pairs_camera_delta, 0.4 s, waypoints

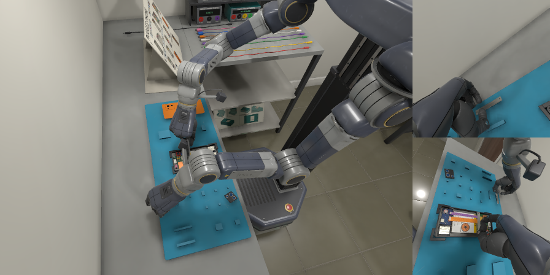R -62 0 803, 0 41 91, -28 87 -40, 0, tips 33 78 94, 29 110 121, 5 40 64, -10 37 59, -22 38 55. L -128 202 694, -5 57 82, 95 -22 21, 4, tips 18 -33 106, 18 -61 108, 6 -44 74, -10 -40 67, -21 -39 60. Base. Camera 1518, 5 -57 -82

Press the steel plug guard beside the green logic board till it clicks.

R: position x=-1 y=+9 z=+13 thumb thumb_x=+0 thumb_y=+0 thumb_z=+0 index index_x=+0 index_y=+1 index_z=+0 middle middle_x=+0 middle_y=-1 middle_z=+0 ring ring_x=+0 ring_y=+0 ring_z=+0 little little_x=+0 little_y=+0 little_z=+1 | L: position x=+0 y=+0 z=+0 grip=-1 thumb thumb_x=+0 thumb_y=+0 thumb_z=+0 index index_x=+0 index_y=+1 index_z=+1 middle middle_x=+0 middle_y=+0 middle_z=+0 ring ring_x=+0 ring_y=+0 ring_z=+0 little little_x=+1 little_y=+0 little_z=+0 | base forward=+0 left=+0 turn_left=+0.0
